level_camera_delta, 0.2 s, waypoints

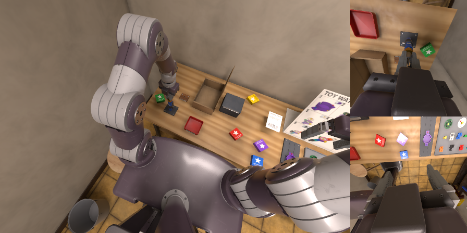R 511 479 138, 0 100 0, 94 0 -35, 94. L -31 666 441, 0 100 0, -86 0 52, 14. Base. Head 20 64. Camera 1630, 0 90 43, 100 0 0

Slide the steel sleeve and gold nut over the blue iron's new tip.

L500500500500500500522 B500500500 E499500
